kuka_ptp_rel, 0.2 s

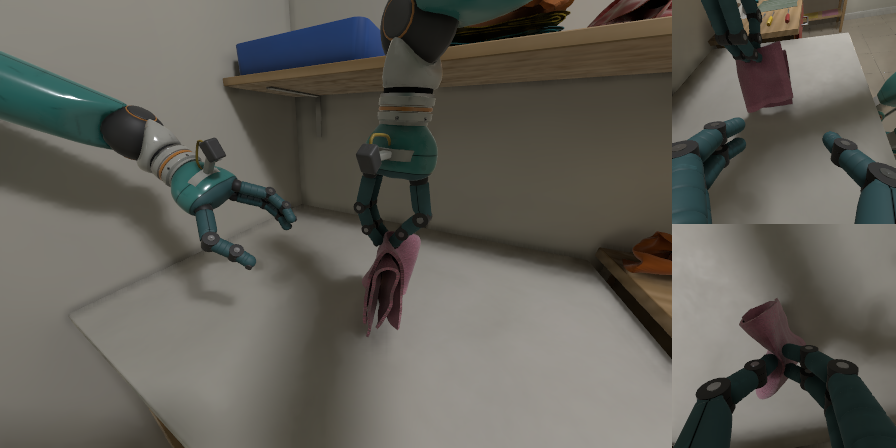R joints 111 14 -101 64 114 -67 -15, 486 101 928, 3 5 -100, 16 99 6, 4, tips 0 -15 146, 12 6 147, -12 6 147. L joints 54 89 -70 104 151 -43 -17, 417 263 919, 17 -78 -60, -98 -4 -22, 80, tips 0 49 145, 12 -47 146, -12 -48 147. Torso joints 484. Base. Head 26 24. Camera 191 40 1075, 82 40 -41, 43 -90 0

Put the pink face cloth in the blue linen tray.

R: PTP_REL {A1 0.76, A2 0.96, A3 0.35, A4 0.68, A5 1.08, A6 -0.25, A7 4.38}
R: GRIP(0.0)
L: PTP_REL {A1 -1.06, A2 0.16, A3 0.93, A4 -0.20, A5 2.14, A6 -0.29, A7 -1.28}
L: GRIP(79.8)
